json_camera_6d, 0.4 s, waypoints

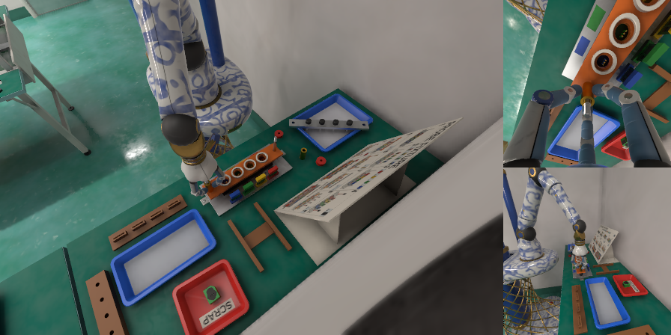R -129 50 681, 5 52 85, 57 69 -45, 19, tips 0 -18 146, 16 8 146, -15 9 146. Base. Camera 678, -5 -53 -85
{"arm": {"position": [-0.129, 0.050, 0.681], "rotation": [0.823, -0.506, 0.258, 0.565, 0.689, -0.453], "gripper": 0.019, "thumb": [0.000, -0.018, 0.146], "index": [0.016, 0.008, 0.146], "middle": [-0.015, 0.009, 0.146]}, "base": [0.000, 0.000, 0.000]}

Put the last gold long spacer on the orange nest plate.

{"arm": {"position": [-0.125, 0.013, 0.629], "rotation": [0.823, -0.505, 0.258, 0.565, 0.689, -0.454], "gripper": 0.037, "thumb": [0.000, -0.027, 0.146], "index": [0.023, 0.012, 0.146], "middle": [-0.023, 0.013, 0.147]}, "base": [0.000, 0.000, 0.000]}
